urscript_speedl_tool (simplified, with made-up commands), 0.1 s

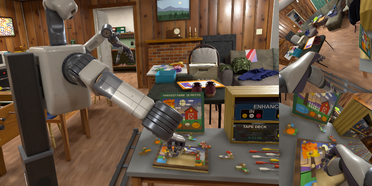R 139 576 1020, 2 100 5, 80 -4 60, 4, tips 14 36 124, 24 56 126, 6 54 126, -11 42 57, -22 41 53. L -107 164 1527, 0 100 0, -82 0 -58, 96, tips 15 12 123, 21 -106 124, 4 -106 125, -13 -107 122, -28 -104 102. Base. Camera 611, -1 25 97, 100 6 0

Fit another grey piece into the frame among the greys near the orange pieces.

right: speedl(in_tool([0.001, 0.000, -0.015, 0.00, 0.00, 0.00]), a=5)
right: rq_move(215)
right: set_thumb([0.005, -0.015, 0.000])
right: set_index([0.000, 0.012, 0.001])
right: set_middle([0.000, 0.030, 0.000])
right: set_ring([0.001, -0.011, 0.017])
right: set_little([0.003, -0.005, 0.010])
left: speedl(in_tool([0.000, 0.000, 0.000, 0.00, 0.00, 0.00]), a=5)
left: rq_move(0)
left: set_thumb([0.000, 0.000, 0.000])
left: set_index([0.000, 0.000, 0.000])
left: set_middle([0.000, 0.000, 0.000])
left: set_ring([0.000, 0.000, 0.000])
left: set_little([0.000, 0.000, 0.000])
set_base([0.000, 0.000, 0.00])
